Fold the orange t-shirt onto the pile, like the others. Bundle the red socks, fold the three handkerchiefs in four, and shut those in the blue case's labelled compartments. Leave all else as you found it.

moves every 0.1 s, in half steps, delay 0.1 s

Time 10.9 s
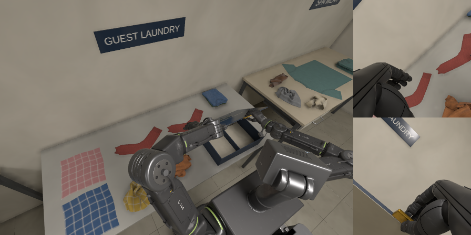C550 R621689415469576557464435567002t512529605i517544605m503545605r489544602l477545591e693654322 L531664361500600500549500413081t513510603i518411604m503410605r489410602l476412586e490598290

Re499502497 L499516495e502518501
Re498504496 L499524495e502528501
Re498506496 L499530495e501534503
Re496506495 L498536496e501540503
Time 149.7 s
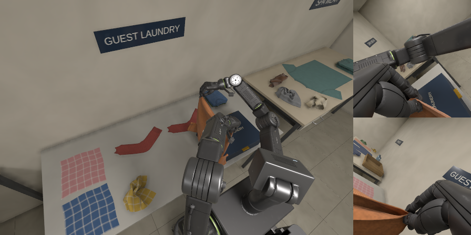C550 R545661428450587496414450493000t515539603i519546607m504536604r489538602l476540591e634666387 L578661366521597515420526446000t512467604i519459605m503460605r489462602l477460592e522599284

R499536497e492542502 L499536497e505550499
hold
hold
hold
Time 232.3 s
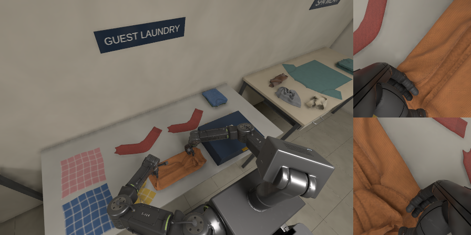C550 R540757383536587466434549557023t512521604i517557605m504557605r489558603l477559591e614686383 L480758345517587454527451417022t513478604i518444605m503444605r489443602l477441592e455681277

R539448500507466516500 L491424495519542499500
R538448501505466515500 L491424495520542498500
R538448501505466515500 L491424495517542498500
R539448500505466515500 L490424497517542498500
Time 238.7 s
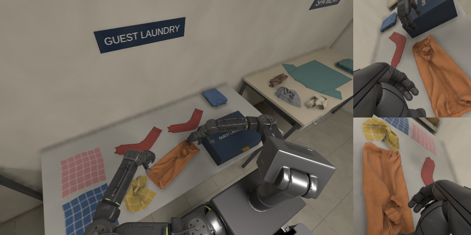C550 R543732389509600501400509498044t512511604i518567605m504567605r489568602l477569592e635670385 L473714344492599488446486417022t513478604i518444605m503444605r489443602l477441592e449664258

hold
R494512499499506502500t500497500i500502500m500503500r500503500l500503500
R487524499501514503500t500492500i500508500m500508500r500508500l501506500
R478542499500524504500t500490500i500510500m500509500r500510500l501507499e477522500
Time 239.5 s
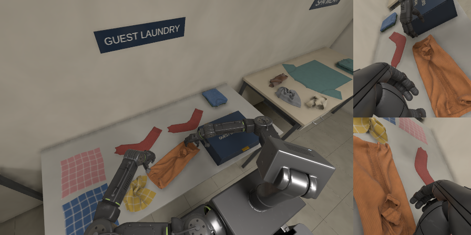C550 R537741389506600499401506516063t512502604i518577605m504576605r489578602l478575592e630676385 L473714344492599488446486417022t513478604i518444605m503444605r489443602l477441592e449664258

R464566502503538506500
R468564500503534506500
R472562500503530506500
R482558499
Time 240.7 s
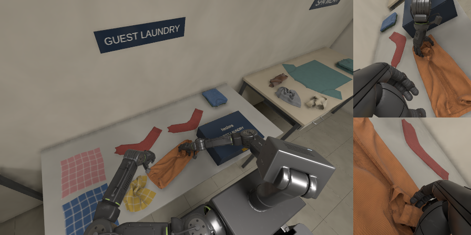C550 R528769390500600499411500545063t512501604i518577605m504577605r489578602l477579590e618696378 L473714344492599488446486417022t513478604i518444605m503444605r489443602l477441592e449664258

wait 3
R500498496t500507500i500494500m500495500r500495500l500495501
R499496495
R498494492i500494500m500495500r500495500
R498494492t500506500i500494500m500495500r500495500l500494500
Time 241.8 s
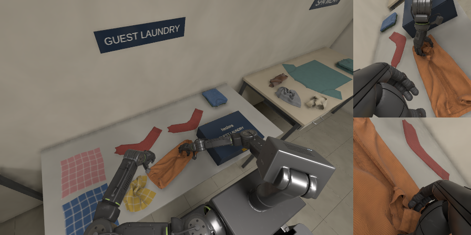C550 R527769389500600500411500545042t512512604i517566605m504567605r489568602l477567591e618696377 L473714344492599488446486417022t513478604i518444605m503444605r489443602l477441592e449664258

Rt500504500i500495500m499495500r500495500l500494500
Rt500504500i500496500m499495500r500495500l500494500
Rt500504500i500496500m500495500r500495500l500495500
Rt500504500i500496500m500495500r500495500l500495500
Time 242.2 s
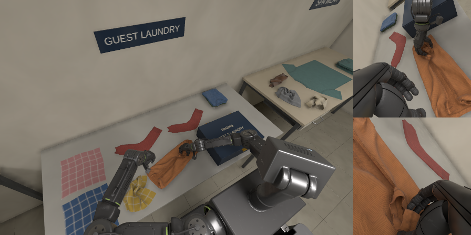C550 R527769389500600500411500545032t513516604i517560605m503561605r489562602l477560591e618696377 L473714344492599488446486417022t513478604i518444605m503444605r489443602l477441592e449664258

Rt500504500i500496500m500495500r500495500l500495500
Rt500504500i500496500m500495500r500495500l500495500
Rt500504500i500496500m500495500r500495500l500495500
Rt500504500i500496500m500495500r500495500l500495500
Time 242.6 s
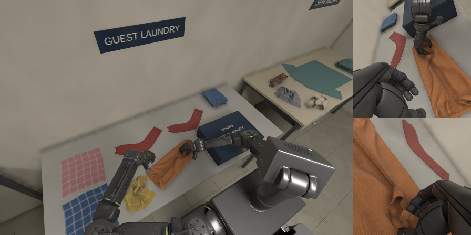C550 R527769389500600500411500545023t513521604i517556605m503555605r489556602l477554591e618696377 L473714344492599488446486417022t513478604i518444605m503444605r489443602l477441592e449664258

Rt500504500i500496500m500495500r500495500l500496500
Rt500504500i500496500m500495500r500495500l500495500
Rt500504500i500496500m500495500r500495500l500495500
Rt500504500i500496500m500495500r500495500l500495500
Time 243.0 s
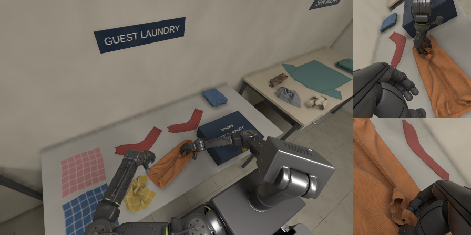C550 R527769389500600500411500545013t513525604i517551605m503549605r489550602l477548592e618696377 L473714344492599488446486417022t513478604i518444605m503444605r489443602l477441592e449664258

Rt500505500i500495500m500494500r500495500l500495500
Rt500505500i500495500m500494500r500495500l500495500
Rt500505500i500495500m500494500r500495500l500495500
Rt500505500i500495500m500494499r500495500
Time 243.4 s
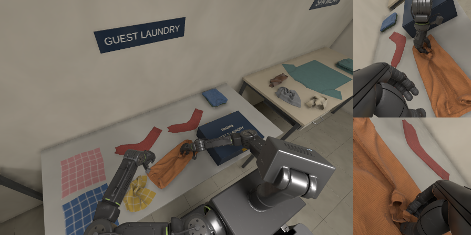C550 R527769389500600500411500545004t513529605i517547605m503544606r489545602l476543592e618696377 L473714344492599488446486417022t513478604i518444605m503444605r489443602l477441592e449664258

Rt500506500i500494499r500495500
Rt500507499i500494498r500496500
Rt500506499i500497499
Rt502523491i499488495m501492496
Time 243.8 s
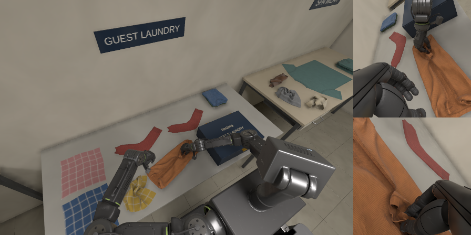C550 R527769389500600500411500545000t513530606i518543606m503541606r489539603l476540592e618696377 L473714344492599488446486417022t513478604i518444605m503444605r489443602l477441592e449664258

Rt505538479i498479490m502487493
Rt508546466i496473484m503484490
R502496497t507544467
R504490498
R505480496
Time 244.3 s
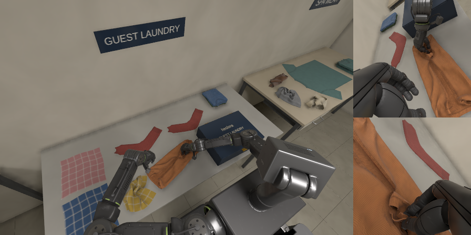C550 R527769389500600500411500545000t513533605i518543606m503540606r489538602l476540592e618696377 L473714344492599488446486417022t513478604i518444605m503444605r489443602l477441592e449664258

R506470497
R509464496
R509460496
R508460493i496472484
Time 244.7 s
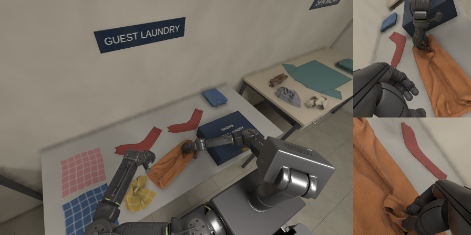C550 R528764388500600500411500545000t513534605i519544606m503540606r489538602l476540592e621694379 L473714344492599488446486417022t513478604i518444605m503444605r489443602l477441592e449664258

R508460493
R507462495
R507468495
R506478497
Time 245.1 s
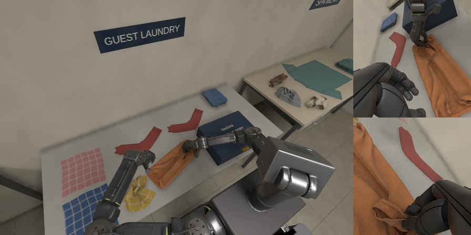C550 R529758387500600500411500545000t513534605i518544606m503540606r489538602l476540592e623692380 L473714344492599488446486417022t513478604i518444605m503444605r489443602l477441592e449664258

hold
hold
hold
hold
hold
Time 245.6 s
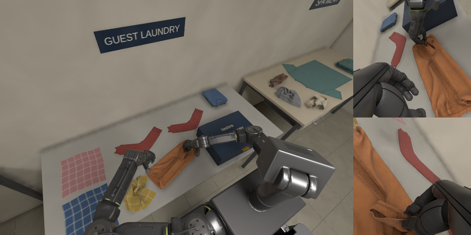C550 R530755387500600500411500545000t513534605i518544606m503540606r489538602l476540592e624691380 L473714344492599488446486417022t513478604i518444605m503444605r489443602l477441592e449664258

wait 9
R511494493502502501500
R521488487501504503500
R532482481502506504500e535494499
R538478478503508506500
R543476474505508507500
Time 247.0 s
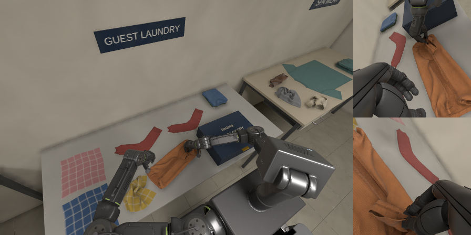C550 R533753385498600501412498547000t513534605i518544606m503540606r489538602l476540592e629690380 L473714344492599488446486417022t513478604i518444605m503444605r489443602l477441592e449664258

R546476473503510506500
R546478473503510506500
R547484472505510507500
R548490470507510511500
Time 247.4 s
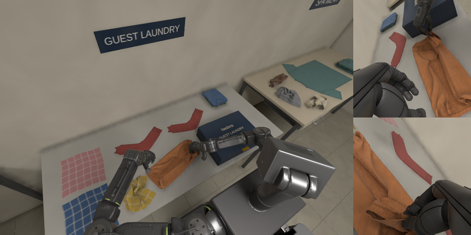C550 R540749381495600503415494552000t513534605i518544606m503540606r489538602l476540592e635690378 L473714344492599488446486417022t513478604i518444605m503444605r489443602l477441592e449664258

R549498468508510514500
R548504465510510515500
R548510465512510516500
R546514464512512516500
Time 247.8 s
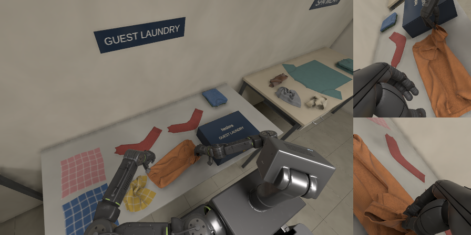C550 R548749375486599510419483557000t513534605i518544606m503540606r489538602l476540592e647694372 L473714344492599488446486417022t513478604i518444605m503444605r489443602l477441592e449664258

R546518464512512516500e544518463
R543522465512510516500e539516465
R540528468512508516500
R537534468513506517500
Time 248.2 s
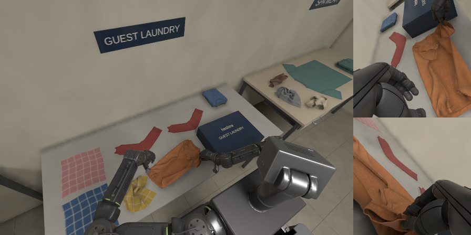C550 R555751370479596517425473560000t513534604i518544606m503540606r489538602l476540592e653696367 L473714344492599488446486417022t513478604i518444605m503444605r489443602l477441592e449664258

R536538470513506517500
R533536471514506515500
R532534472513506514500
R528532475511506513500
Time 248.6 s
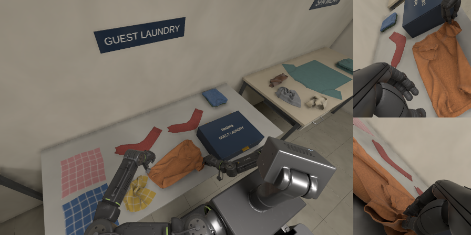C550 R561758365470592527431460560000t513534604i518544606m503540606r489538602l476540592e660701358 L473714344492599488446486417022t513478604i518444605m503444605r489443602l477441592e449664258

R524528479508504509500
R515518486
Rt508543468
hold
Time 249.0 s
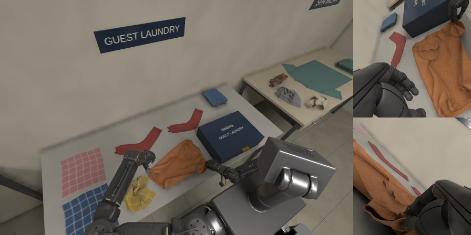C550 R565762362465588531435453560000t513534604i518544606m503541606r489538602l476540592e661703355 L473714344492599488446486417022t513478604i518444605m503444605r489443602l477441592e449664258

hold
R501498498
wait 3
R495490509496500495500
R488482516492500491500
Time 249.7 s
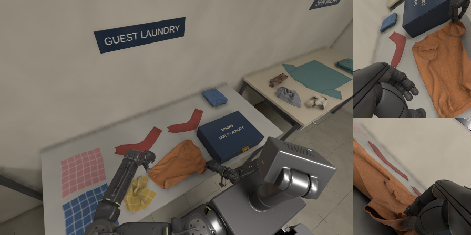C550 R565762362466589531435454560000t513534604i518544606m503541606r489538602l476540592e661703355 L473714344492599488446486417022t513478604i518444605m503444605r489443602l477441592e449664258

R479472525484500484500
R474468529479500476500
R467464534477500473500e462476554
R466464536475500472500
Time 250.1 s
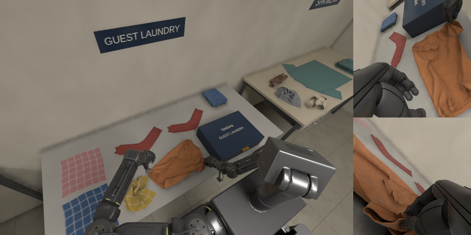C550 R561758366476594522431467564000t513534604i518544606m503541606r489538602l476540592e659701359 L473714344492599488446486417022t513478604i518444605m503444605r489443602l477441592e449664258

R463466536474500473500
R462470538476500474500
R460474537476500474500
R459480539477500473500
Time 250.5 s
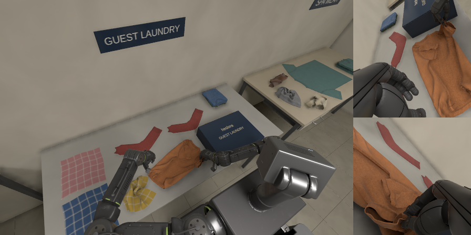C550 R554753373493600506427491568000t513534604i518544606m503540606r489538602l476540592e648696370 L473714344492599488446486417022t513478604i518444605m503444605r489443602l477441592e449664258

R456484539476500474500
R455490541477500475500
R455496541479500476500e425482533
R457502542479500476500
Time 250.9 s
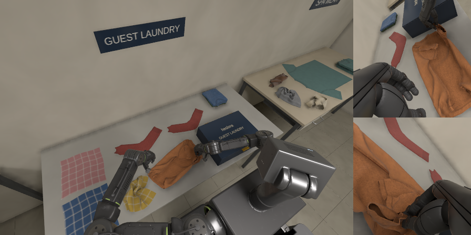C550 R547751380509599492427512567000t513534604i518544606m503540606r489538602l476540592e635693377 L473714344492599488446486417022t513478604i518444605m503444605r489443602l477441592e449664258

R458510540479500476500
R458514540481500477500
R460520537480500479500
R463526536482500480500
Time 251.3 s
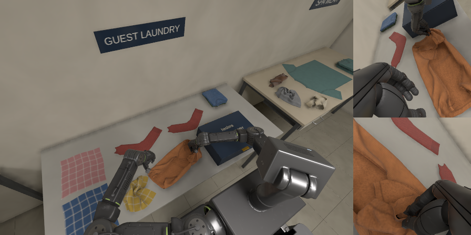C550 R541753387521596480430529565000t513534604i518544606m503540606r489538602l476540592e625692380 L473714344492599488446486417022t513478604i518444605m503444605r489443602l477441592e449664258

R467532534482500480500
R469536530483500481500
R472538528487500483500
R475538523489500487500
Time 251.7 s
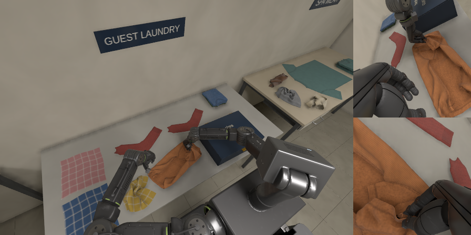C550 R535759392533589469434545560000t513534604i518544606m503540606r489538602l476540592e611692380 L473714344492599488446486417022t513478604i518444605m503444605r489443602l477441592e449664258

R480536518492500491500
R486532513493500492500
R493520508
hold
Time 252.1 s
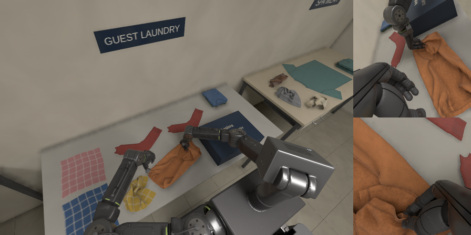C550 R531765396539584463438554557000t513534604i518544606m503540606r489538602l476540592e597694376 L473714344492599488446486417022t513478604i518444605m503444605r489443602l477441592e449664258

hold
hold
hold
hold
R495502504
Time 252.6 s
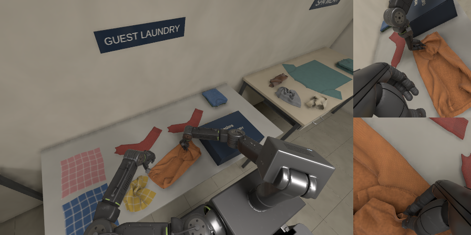C550 R531766396539585464438553557000t513534604i518544606m503540606r489538602l476540592e597694376 L473714344492599488446486417022t513478604i518444605m503444605r489443602l477441592e449664258

R488506509
R480508514
R480508511
R486504508
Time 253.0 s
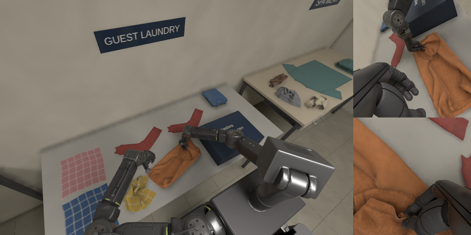C550 R528767398539584463438554557000t513534604i518544606m503540606r489538602l476540592e592694374 L473714344492599488446486417022t513478604i518444605m503444605r489443602l477441592e449664258

hold
hold
hold
hold
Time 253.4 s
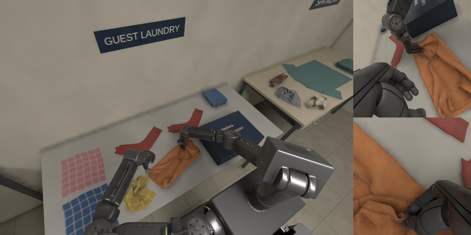C550 R527767399539585464438553557000t513534604i518544606m503540606r489538602l476540592e591694373 L473714344492599488446486417022t513478604i518444605m503444605r489443602l477441592e449664258

hold
R504498498
hold
hold
hold
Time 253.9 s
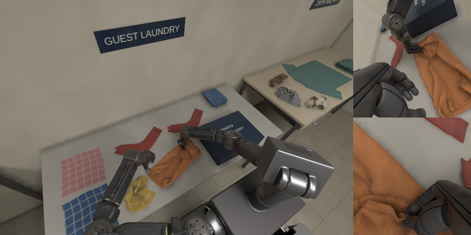C550 R527767398539585464438553558000t513534604i518544606m503540606r489538602l476540592e591694374 L473714344492599488446486417022t513478604i518444605m503444605r489443602l477441592e449664258

Rt507542470i496472484
Rt505532481i497480490m502492494r500504500l499504501
Rt501510495i499499498m501505499r499513501l499511501
Rt500492500i499509499m500513500r500514501l500515500
Rt500488500i499511499m501513499r500514501l501514500
Rt500485501i499511499m501513499r501508499l501508499
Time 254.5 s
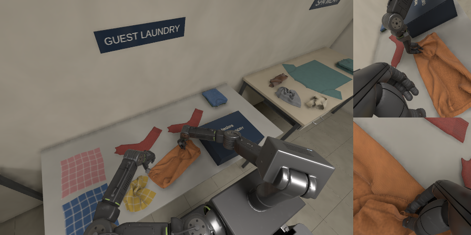C550 R527767398539585464438553558000t513535603i518548606m503546605r489548603l476548592e591694374 L473714344492599488446486417022t513478604i518444605m503444605r489443602l477441592e449664258

Rt500491501i500506500m501506500l501504500
Rt500497500i500501500m500501500
Rt500501500l500501500
hold
